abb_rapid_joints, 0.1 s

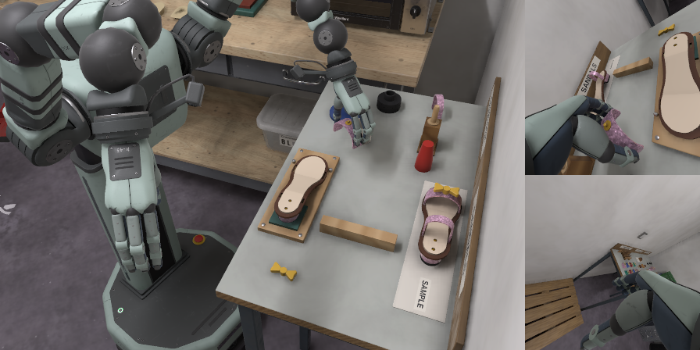R joints 157 2 16 59 72 -49 -19, 541 -293 1258, 0 -1 -100, 72 -69 0, 81, tips 13 -10 103, 18 89 104, 3 90 105, -11 90 102. L joints 164 36 11 119 21 -12 -41, 485 247 1019, -1 0 -100, -94 35 1, 65, tips 13 -2 105, 18 -79 106, 3 -80 105, -10 -74 102. Torso joints 686. Base. Camera 906 -481 1721, -48 52 -71, 77 64 -6
T_ROB_R: MoveAbsJ [157.0,2.3,15.9,59.3,71.7,-49.2,-19.1], vmax, fine, tool0;
T_ROB_R: g_MoveTo 80.6;
T_ROB_R: Set_thumb [12.5,-10.3,103.3];
T_ROB_R: Set_index [17.8,89.0,104.3];
T_ROB_R: Set_middle [3.3,89.6,105.3];
T_ROB_R: Set_ring [-10.5,89.9,102.2];
T_ROB_L: MoveAbsJ [164.5,36.0,11.5,119.4,20.7,-11.7,-40.6], vmax, fine, tool0;
T_ROB_L: g_MoveTo 65.1;
T_ROB_L: Set_thumb [13.1,-1.8,104.9];
T_ROB_L: Set_index [18.0,-79.3,105.8];
T_ROB_L: Set_middle [3.3,-79.7,105.4];
T_ROB_L: Set_ring [-10.4,-74.4,102.2];
Set_torso [685.6];
Set_base [0.0,0.0,0.0];

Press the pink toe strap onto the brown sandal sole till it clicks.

T_ROB_R: MoveAbsJ [157.0,2.4,15.9,59.3,71.7,-49.2,-19.1], vmax, fine, tool0;
T_ROB_L: MoveAbsJ [163.5,27.4,17.8,127.4,27.3,-1.6,-15.8], vmax, fine, tool0;
T_ROB_L: g_MoveTo 50.5;
T_ROB_L: Set_thumb [13.7,-17.2,105.1];
T_ROB_L: Set_index [17.8,-69.2,106.7];
T_ROB_L: Set_middle [3.3,-73.8,105.4];
T_ROB_L: Set_ring [-10.4,-74.2,102.2];
Set_base [-0.2,0.0,0.0];
